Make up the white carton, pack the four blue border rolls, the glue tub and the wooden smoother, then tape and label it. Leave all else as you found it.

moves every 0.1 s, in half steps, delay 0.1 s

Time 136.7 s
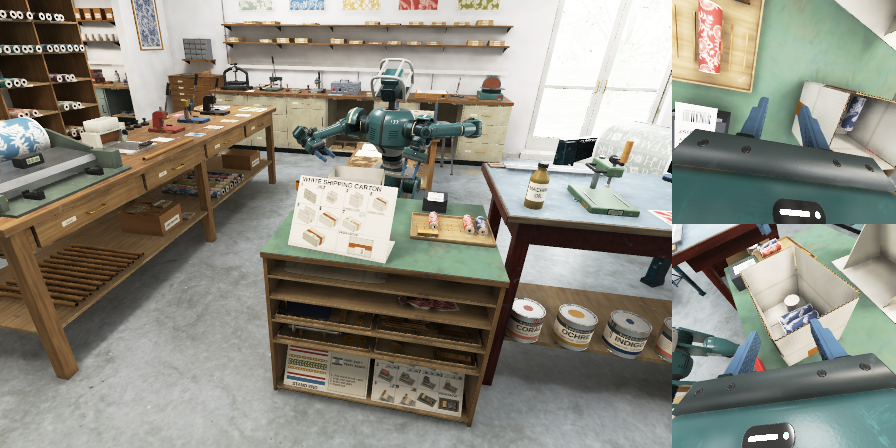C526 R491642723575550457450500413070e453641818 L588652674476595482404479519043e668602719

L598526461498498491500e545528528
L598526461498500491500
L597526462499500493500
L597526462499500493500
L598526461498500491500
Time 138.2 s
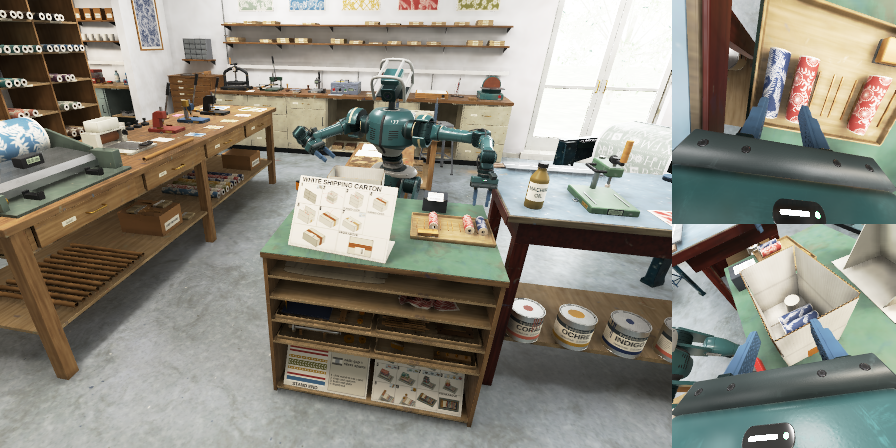C526 R491642723575550457450500413070e453641818 L665676644495597478402499520043e681616729

L515548493
L504520499
hold
hold
L497506503498500494500
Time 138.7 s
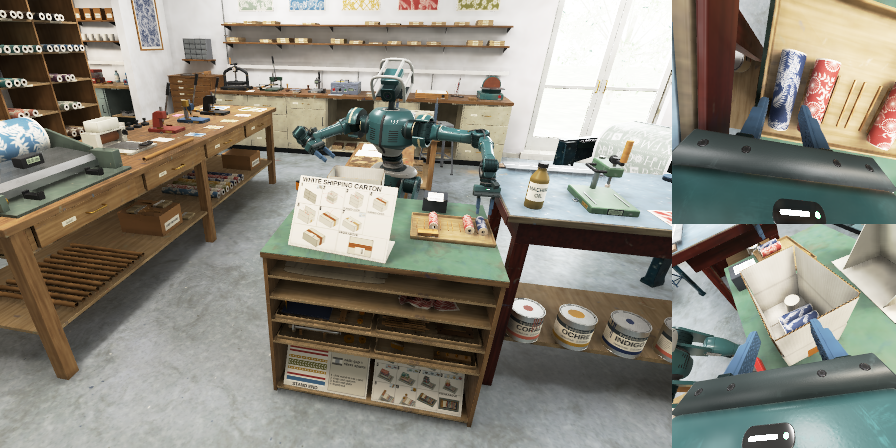C526 R491642724575550457450500413070e453641818 L667682643497597478402501519043e680616728

L494506505497500487500
L491502505497500484500
L494498505497500484500
L494498505496500483500
L495500504497500484500
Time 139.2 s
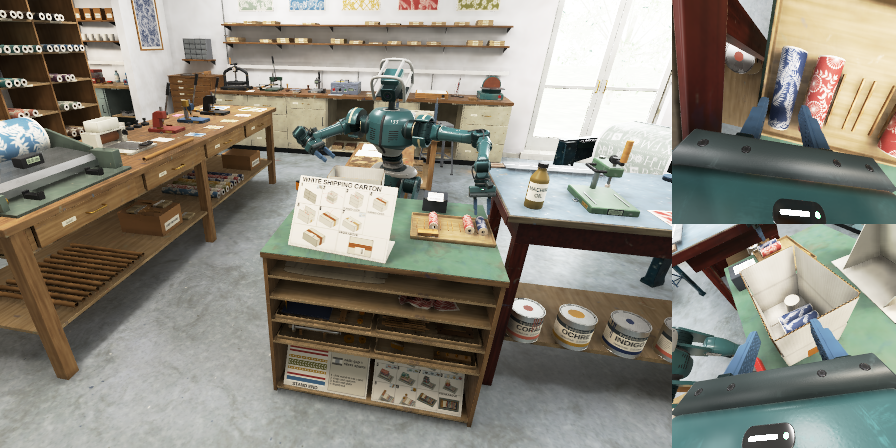C526 R491642723575550457450500413070e453641818 L666683644512596475403517519043e681616729

L497500503498502491500
hold
hold
hold
L502528493
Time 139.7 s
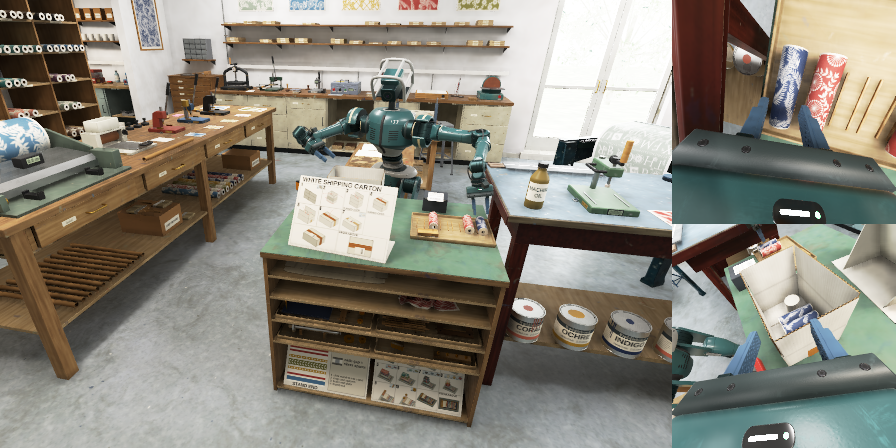C526 R491642723575550457450500413070e453641818 L665683644515595474404521520043e681616729

L507556486
L508560485
L508548488
L505528493
hold
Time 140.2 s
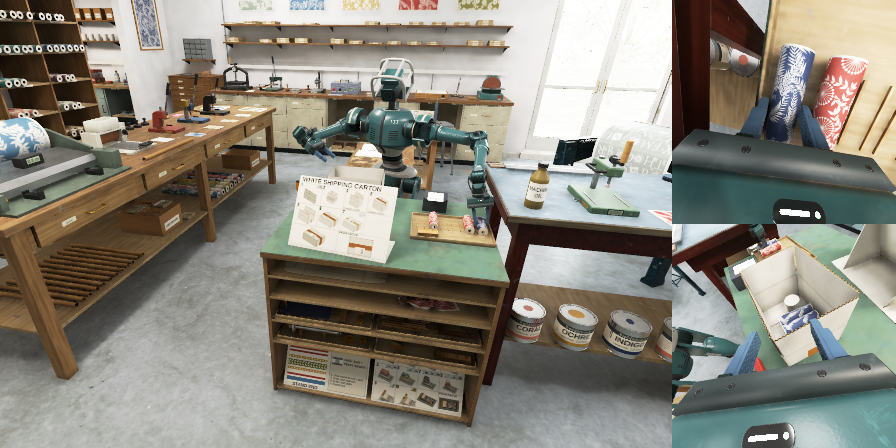C526 R491642723575550457450500413070e453641818 L667696641515595474404521520043e676617724

hold
L500500500499500498491
hold
L503500500
hold
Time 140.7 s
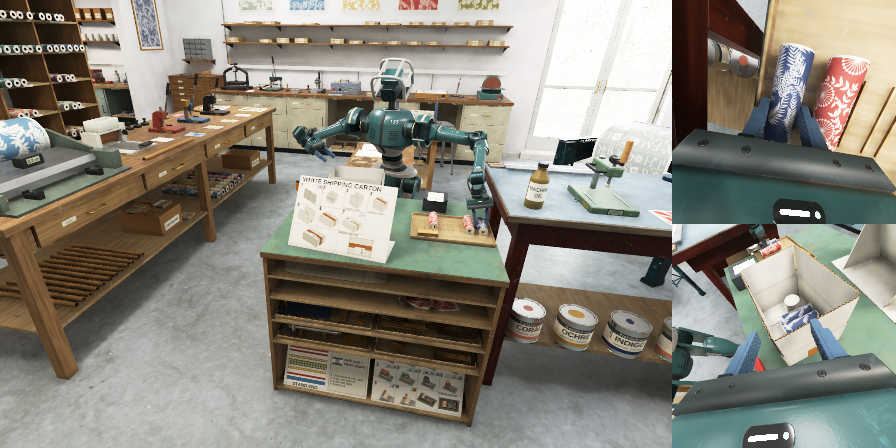C526 R491642723575550457450500413070e453641818 L667696641515595473404521520040e676617724

L503500500500500500492
hold
hold
L498464510
L488430520
L471422525501500502500
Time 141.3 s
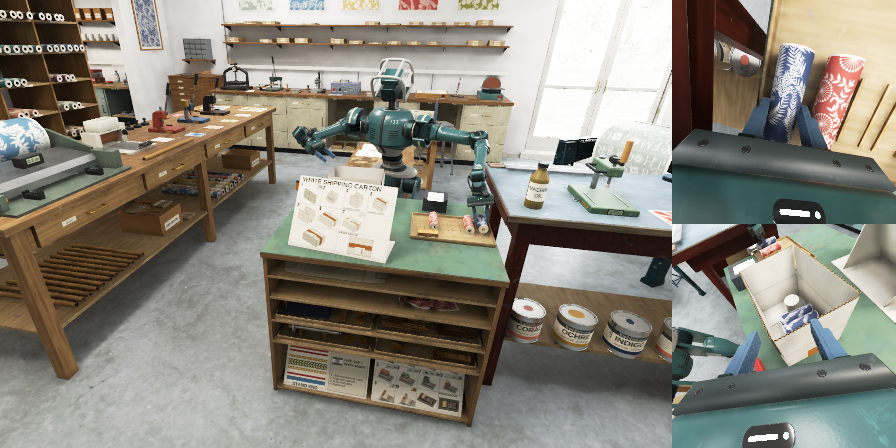C526 R491642723575550457450500413070e453641818 L666688643515595473404521520040e680617727

L457430526
L434446530501500504500
L414458534502500509500
L406464535502500509500
L404464535502500509500
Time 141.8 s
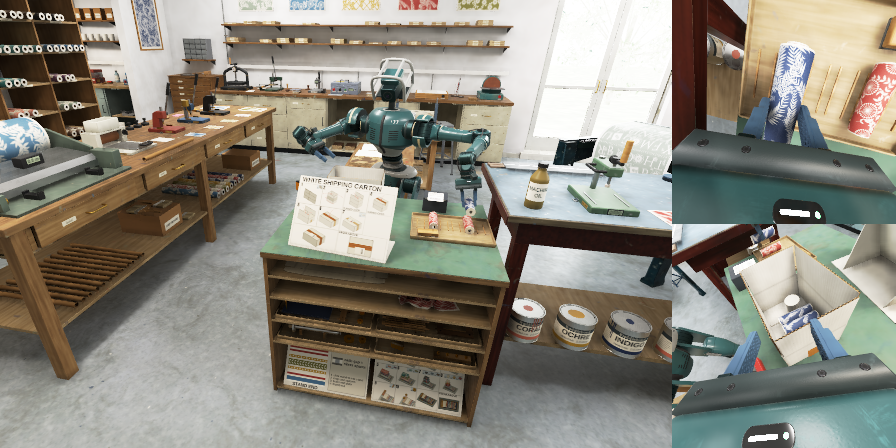C526 R491642723575550457450500413070e453641818 L647674652511596475403516520040e681615729

L405464536502498509500
L403464538502500509500
L405466536502500509500e479480481
L404466535503500510500e473474478
L406464535502500509500e469474476
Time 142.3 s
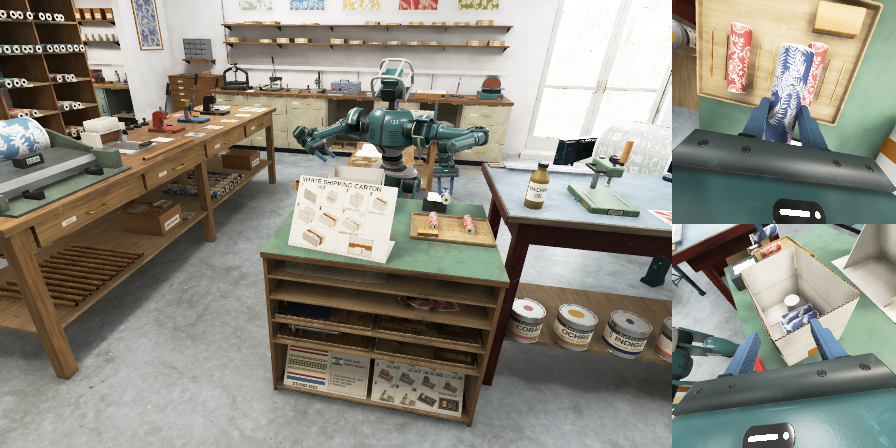C526 R491643723575550457450500413070e453642818 L620664662503597476402507519040e676610724

L405464536502500509500e465474475
L405464536502500509500e462474474
L406466535502500509500e457470474
L406466535502500509500
L406464535501500510500
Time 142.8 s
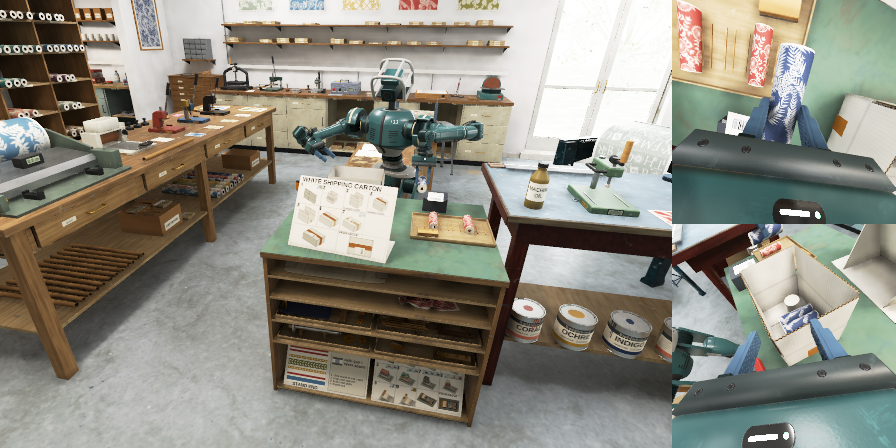C526 R491642723575550457450500413070e453641818 L594654672495597478402500519040e664603717

L405464536501500510500
L405464536502500509500
L405466536502500509500
L405468536502500509500e435468485
L408474537501500507500
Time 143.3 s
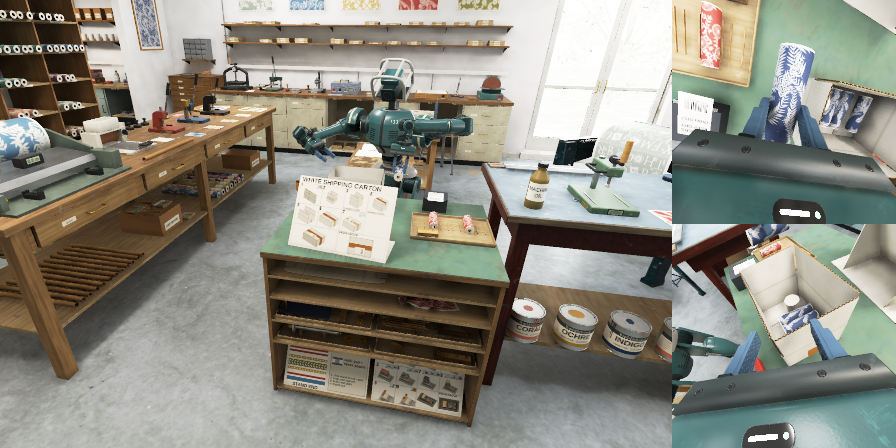C526 R491643723575550457450500413070e453642818 L567645682487597480402491519040e648595711

L406480538500500506500
L402488539501500504500
L402492539
L405496539500500503500
L403496541e411484507
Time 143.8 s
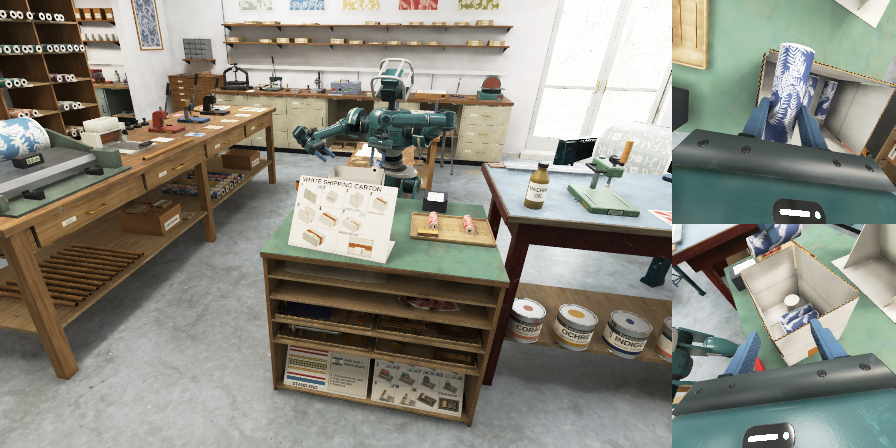C526 R491643723575550457450500413070e453642818 L541642693485597480402488518040e625590709

L403496541500500503500e408484513
L403498541
L412506536500500503500
L425522530
L446550517
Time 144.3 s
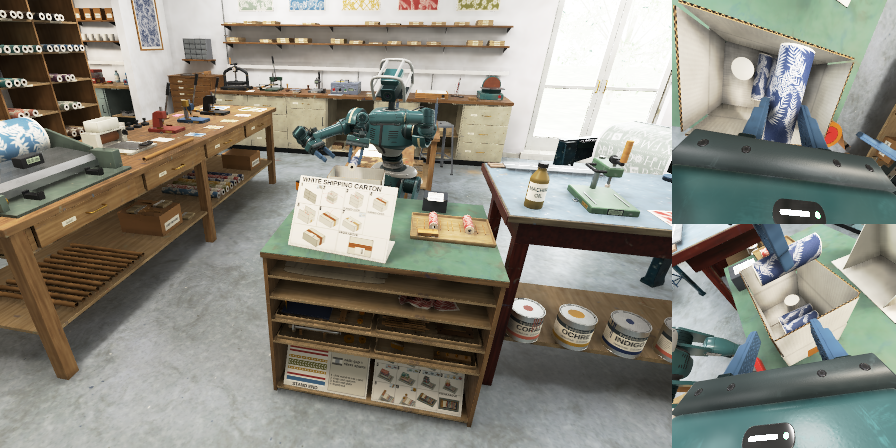C526 R491643723575550457450500413070e453641818 L516644703483597480403487518040e600589713

L467576504
L482592497
L490602495
L490604495
L490600495
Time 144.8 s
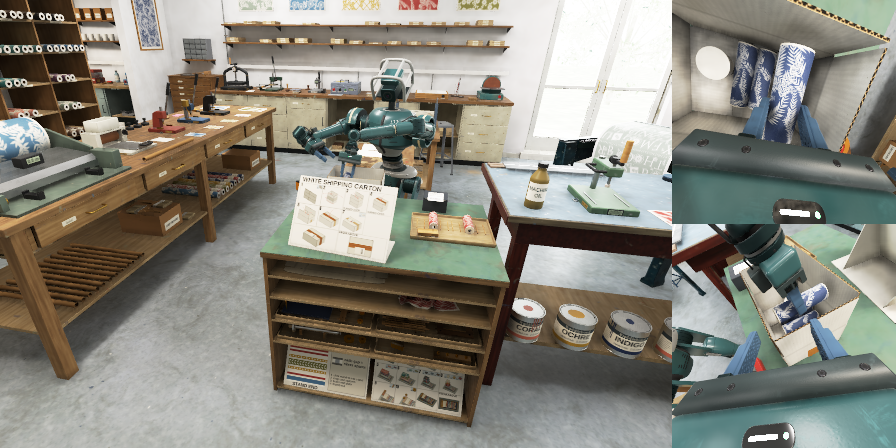C526 R491642723575550457450500413070e453641818 L510669703483597480403487518040e593602711

L493594495
L493582495
L495564497
L495550497500500500510
L499526498500500500508
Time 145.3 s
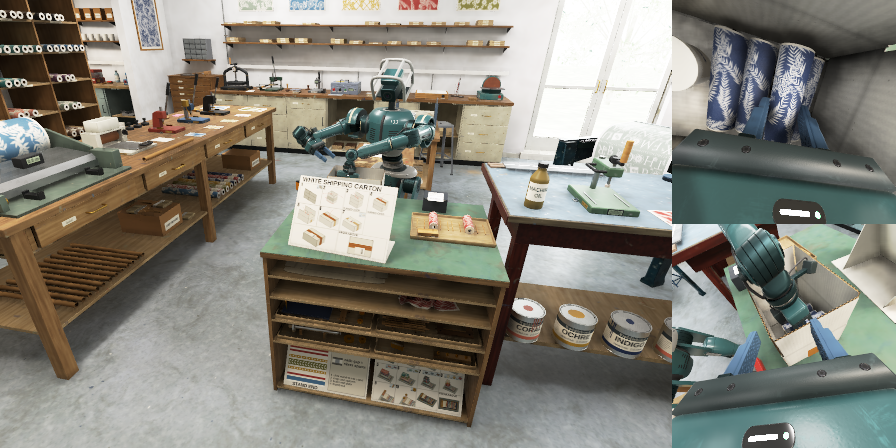C526 R491642723575550457450500413070e453641818 L508690702483597480403487518043e589613711

L500510500
L503508500500500500500
L503502500e503492500
L507470502
L508434503
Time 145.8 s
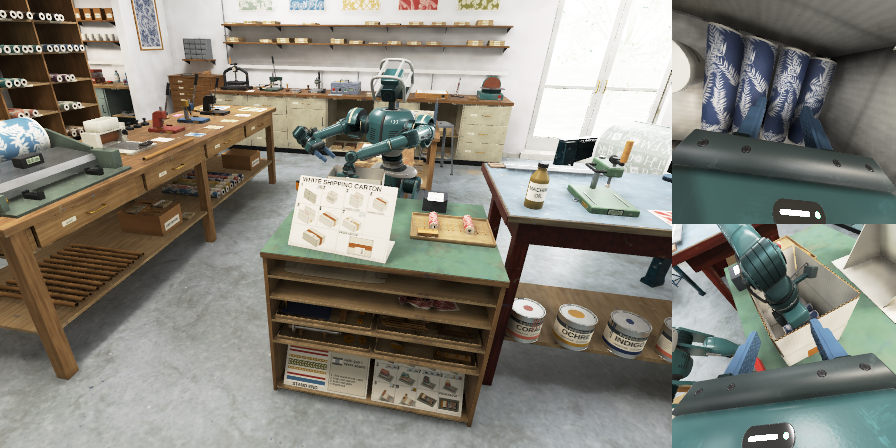C526 R491643723575550457450500413070e453642818 L508688702483597480403487518048e589611711

L508406503
L510400505
L511396507
L511398507
L513404502
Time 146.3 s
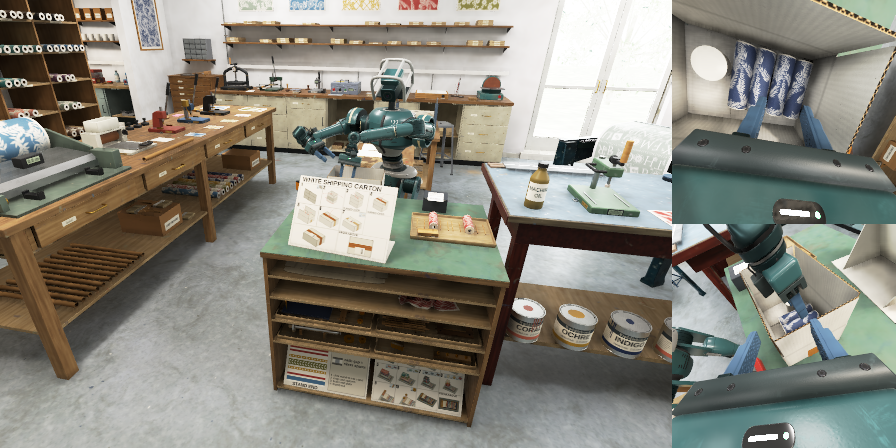C526 R491642723575550457450500413070e453642818 L511661704482596480403486518048e595597712

L517410496500500500540
L534436479499498498540
L551464459497498497540
L567486443497500497540
L575498434497500497535e566498485
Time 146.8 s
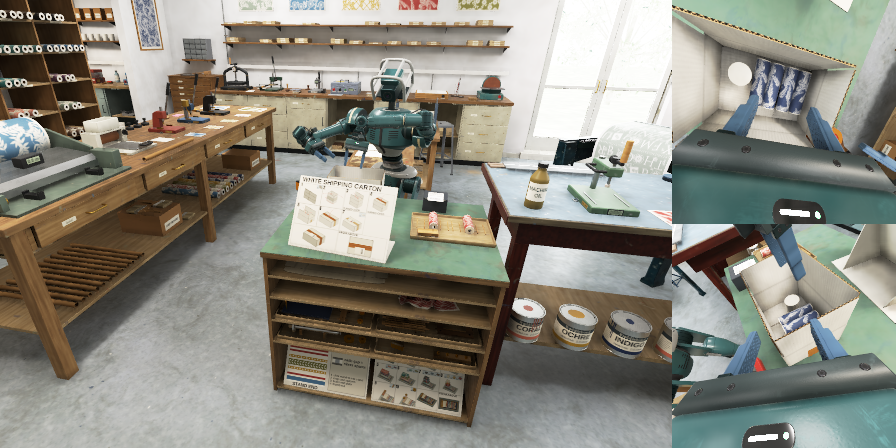C526 R491642723575550457450500413070e453641818 L522646695484596478402488518077e607591710

L576500429497498497500e566500488
L576500429e565506489
L576502432497498497500
L578502431497498497500
L576500432497498497500
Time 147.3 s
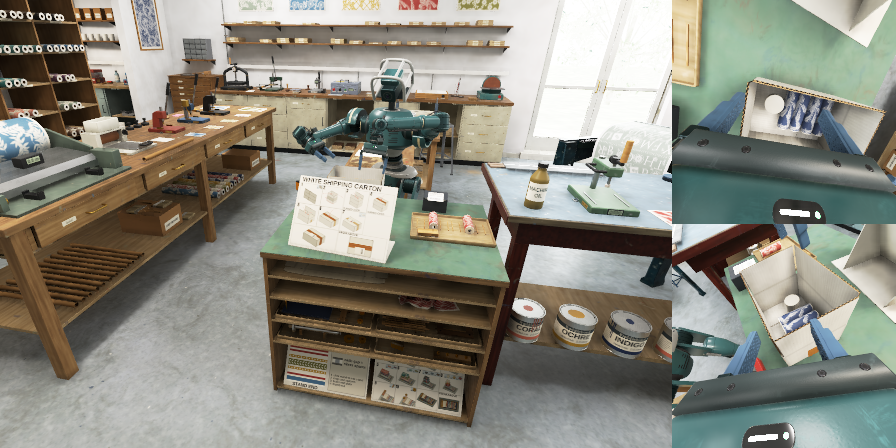C526 R491642723575550457450500413070e453642818 L544646676486596476402490517103e625593708

L578502431497498497500
L576508432496498495500
L573514432
L572526433496498498500
L570536437495496497500e533514501
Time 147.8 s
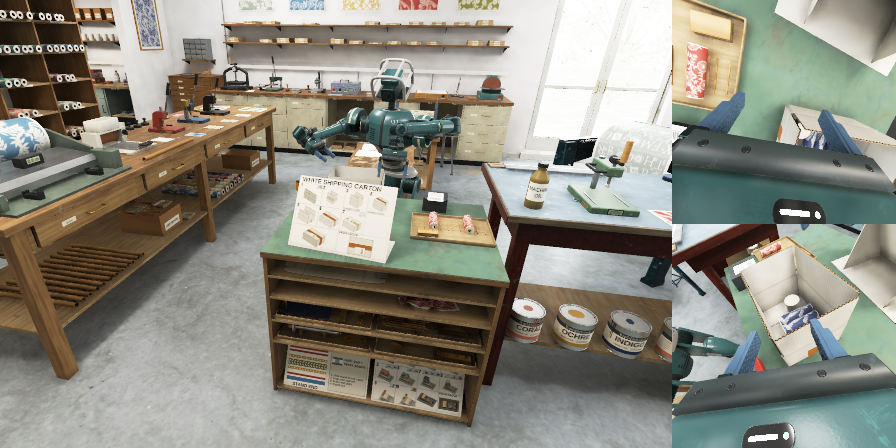C526 R491642723575550457450500413070e453642818 L565649657489596473401493516103e638598707

L569542439e526518499
L567546437496498495500
L567548440496498495500
L567548440495498497500
L569548439496498498500
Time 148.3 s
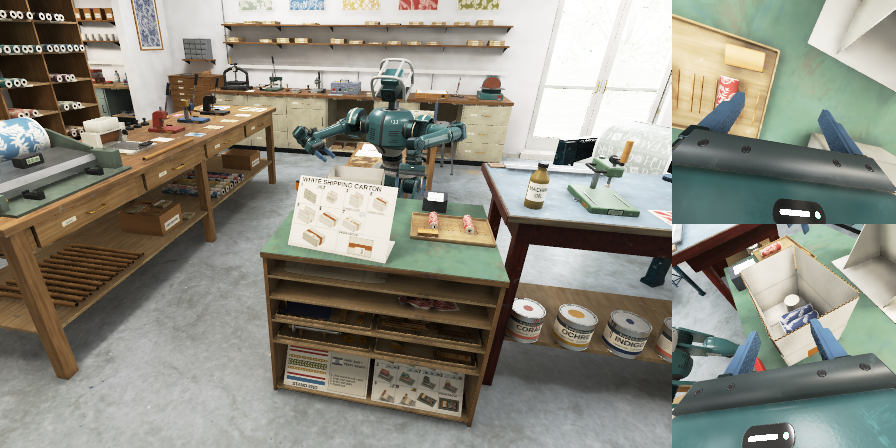C526 R491642723575550457450500413070e453642818 L584662640493595469401497514103e644604707

L569550439496498498500
L563548441495498497500
L556552449496498495500
L540568463497498497500
L522576479
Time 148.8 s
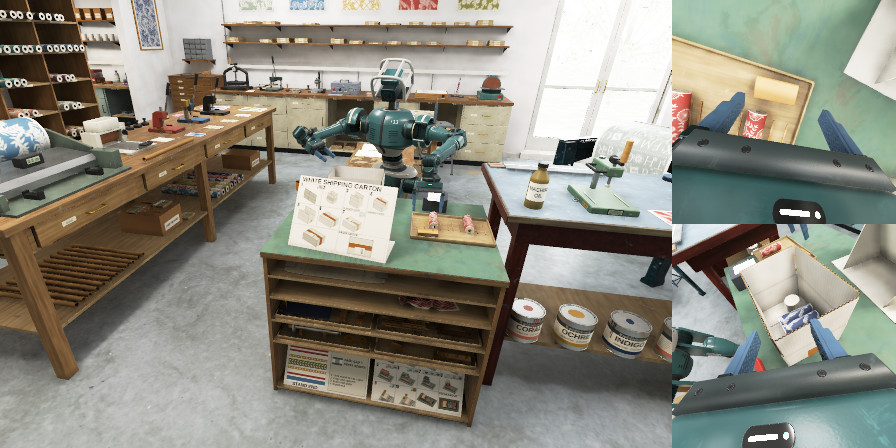C526 R491642723575550457450500413070e453642818 L600677626496594467401500512103e644613706

L511552491
L503518497
hold
hold
hold
hold
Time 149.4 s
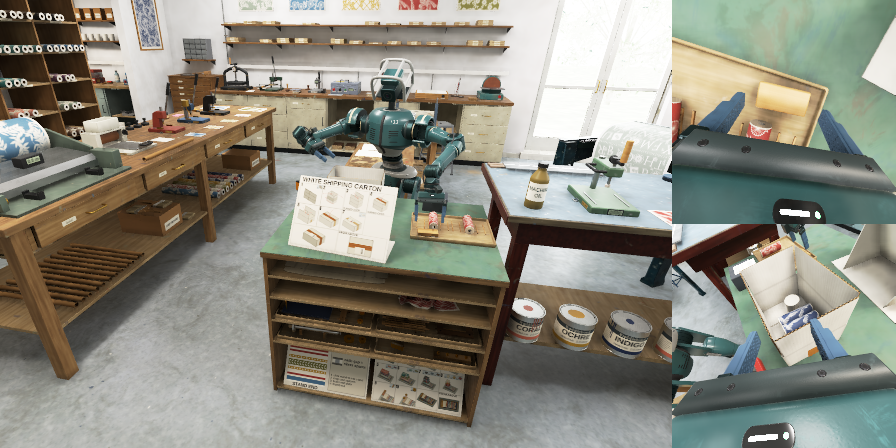C526 R491642723575550457450500413070e453642818 L601684625496594466401500512103e643617706

L500528494
L502556487
L503562492
L500550497
L500528500
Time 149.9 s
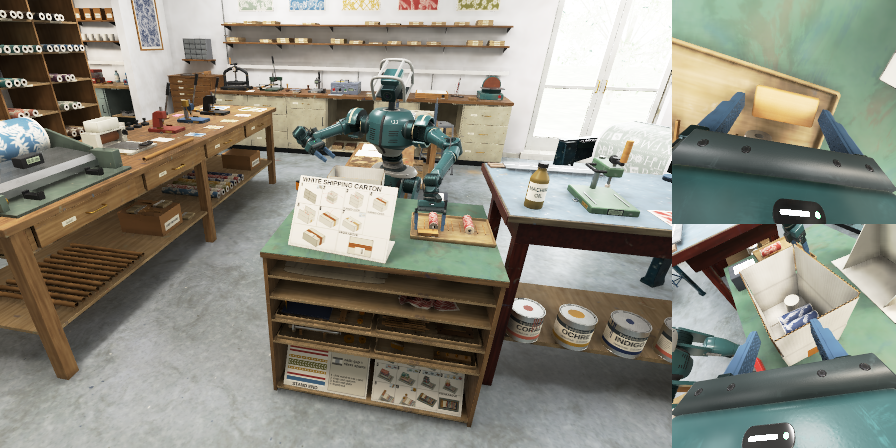C526 R491642723575550457450500413070e453642818 L602696623496594466401500512103e639623705

hold
hold
L500498500500500500480
hold
hold
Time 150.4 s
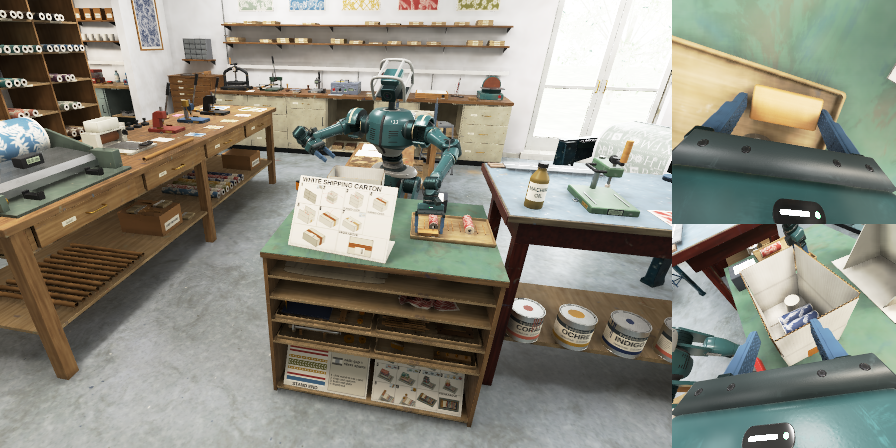C526 R491642723575550457450500413070e453642818 L602697623496594466401500512090e639623705

hold
hold
L500500500500500500492
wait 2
L498462501e508474501
L497424503e515456503
L489414512500500500500e518452506
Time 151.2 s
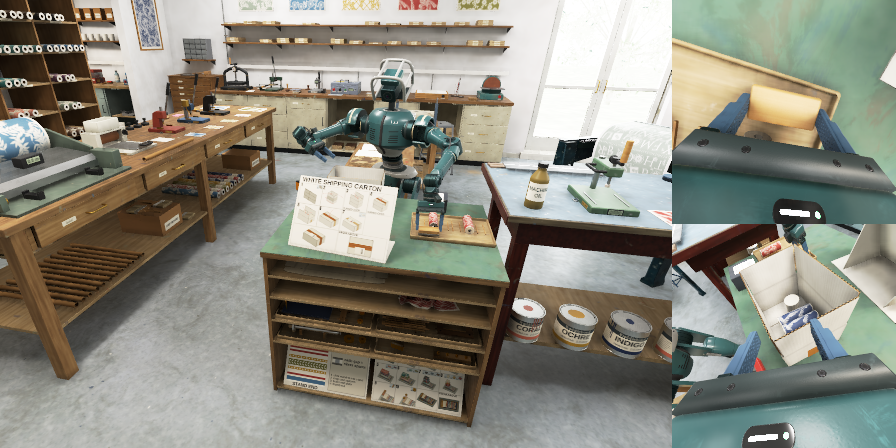C526 R491642723575550457450500413070e453642818 L601689623496594466401500512089e641618705

L478424527e522460507
L461432544500502500500e522464507
L449436557e516462507
L442438565500502500500e509460508
L441440563
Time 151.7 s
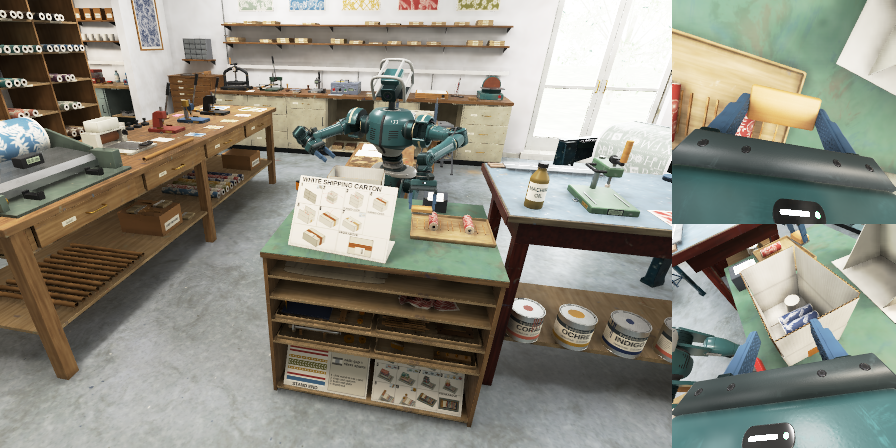C526 R491642723575550457450500413070e453642818 L590670636496594465401500513089e646607707

L440440565502502499500
L441440563
L441440563501502502500
L441440566501504502500
L441442566
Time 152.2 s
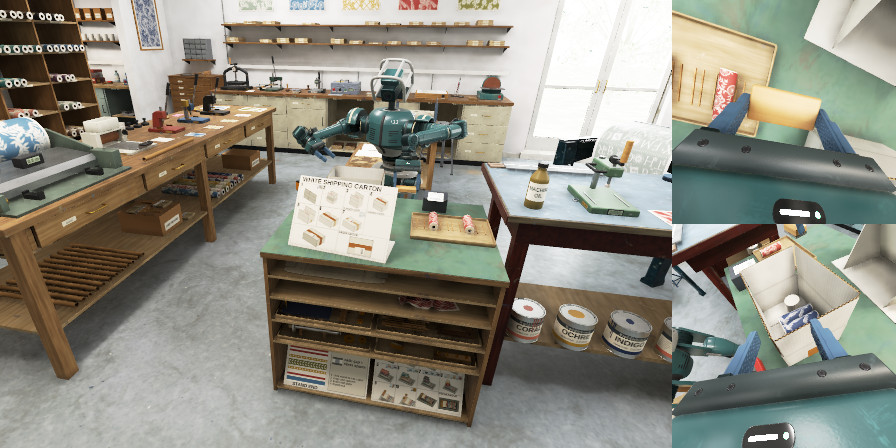C526 R491642723575550457450500413070e453642818 L574653654495594466401500515089e643599708

L437448567500502500500
L436460570500502500500e463466503
L435472571
L432484577500502500500
L430494578
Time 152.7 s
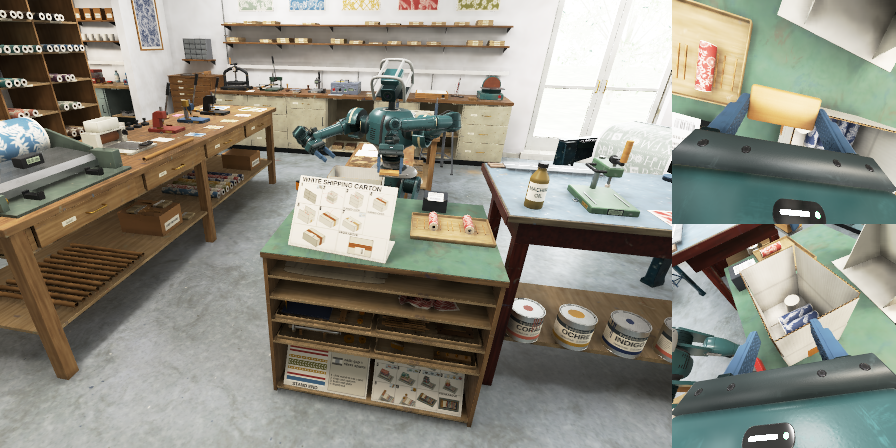C526 R491642723575550457450500413070e453641818 L556643674495594466401500517089e632591709

L428496579
L432500577503502500500
L441516563e444490506
L454538545500502500500
L473566523
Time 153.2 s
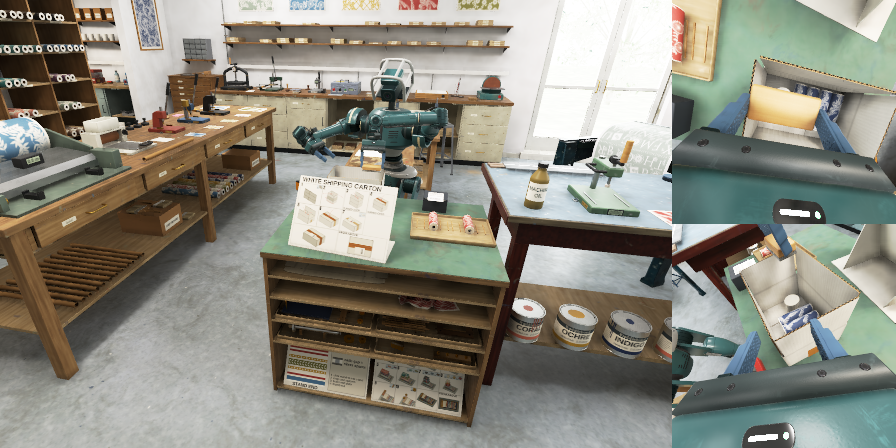C526 R491643723575550457450500413070e453642818 L539647692494594466402501518089e617588710

L488588505
L498600494
L498602491
L498596491
L499584493e486536493
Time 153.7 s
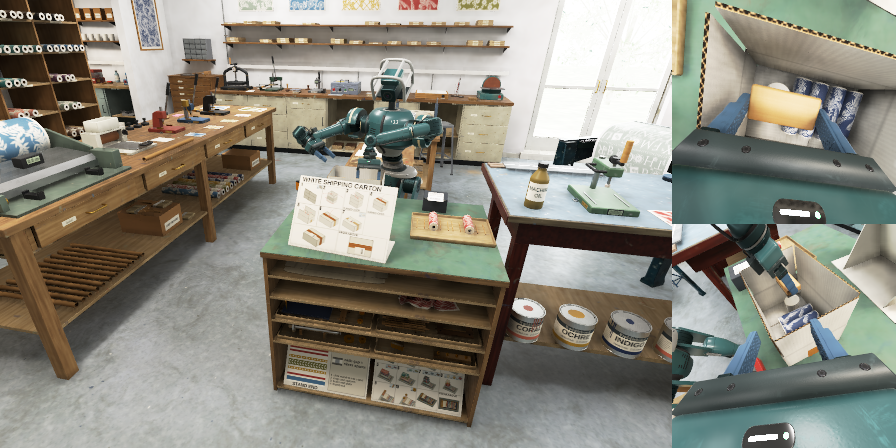C526 R491642723575550457450500413070e453642818 L537673691494594466402501518089e612600706

L500566494
L499550496500500500510
L500528497500500500509
hold
hold
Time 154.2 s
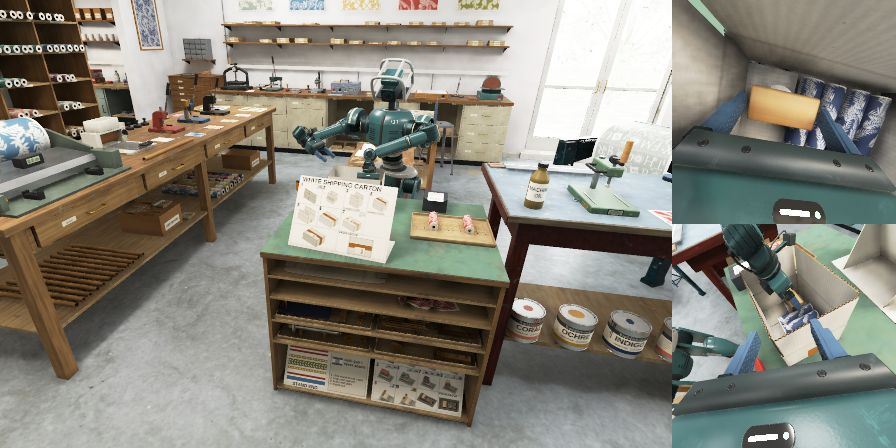C526 R491642723575550457450500413070e453642818 L537685690494594466402501518098e610606705

L500492500
L500462503
L501430507
L502410509
L502402509
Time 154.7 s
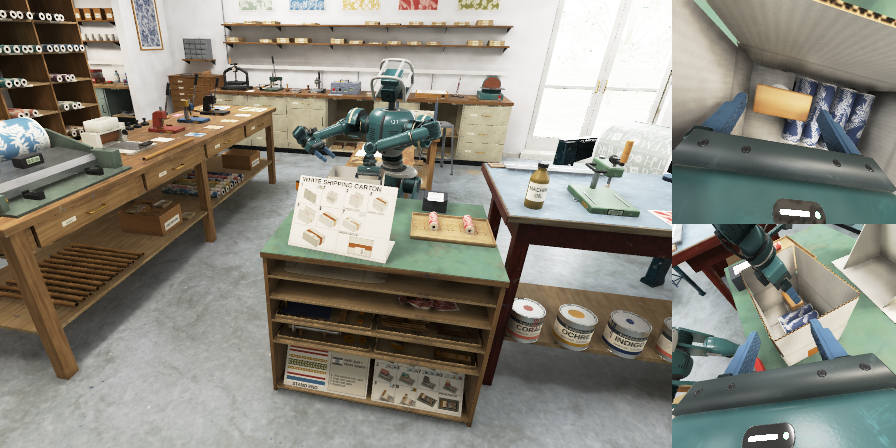C526 R491642723575550457450500413070e453642818 L537671691494594466402500518098e613599706

L502400509500500500500e515448514
L504404507500500500512
L516416500500502500500
L533438490502506499500
L559464476502510499500
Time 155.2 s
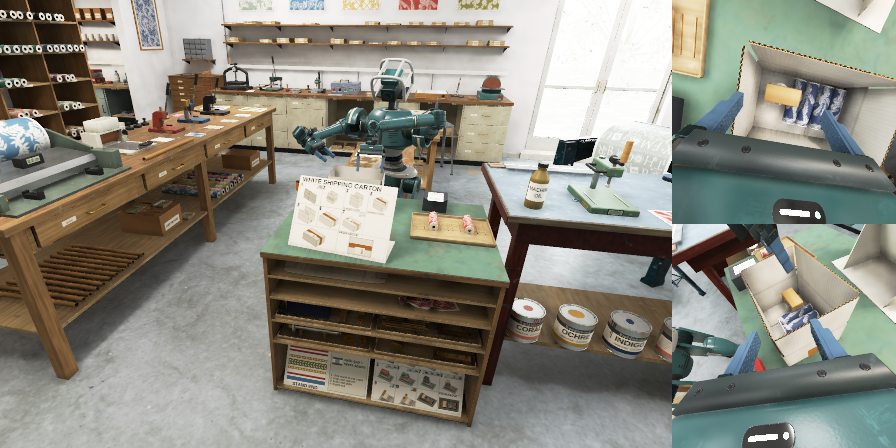C526 R491643723575550457450500413070e453642818 L541647692493594467402500520110e620589709

L581488468503512497500
L591498462504514499500
L590496460504514499500
L587484463502514499500e584512515
L582470464503516497500e575506520
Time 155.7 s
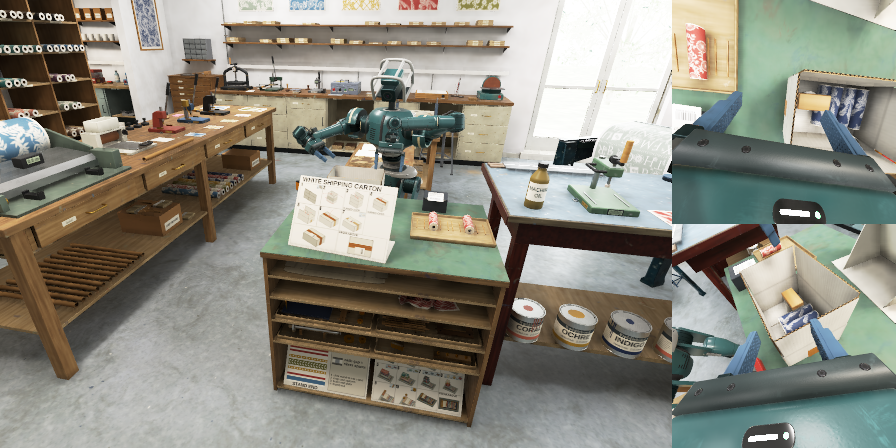C526 R491643723575550457450500413070e453642818 L565644682490595470406500533110e645593711

L579458467503516497500e566506522
L575450468504516499500
L569448470504516499500
L563460472503514497500
L544502481502510499500
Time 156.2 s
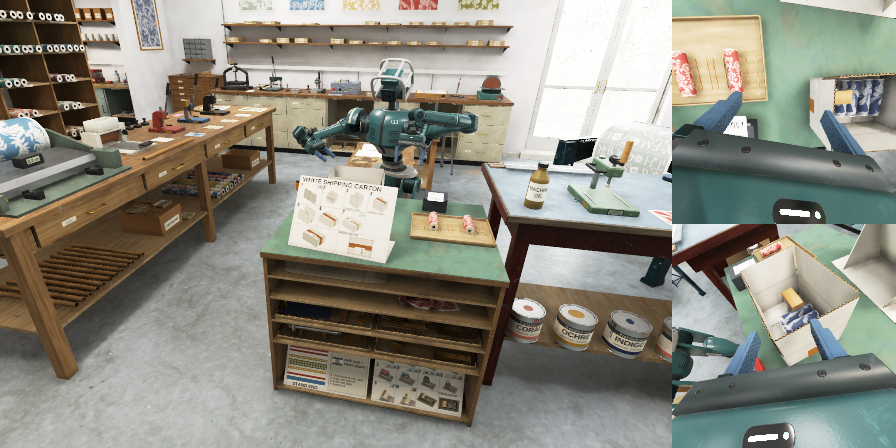C526 R491642723575550457450500413070e453642818 L585631673487596475412500547110e660595717

L525540489
L512538495500502497500
L504516499
L498502501500500500500
hold
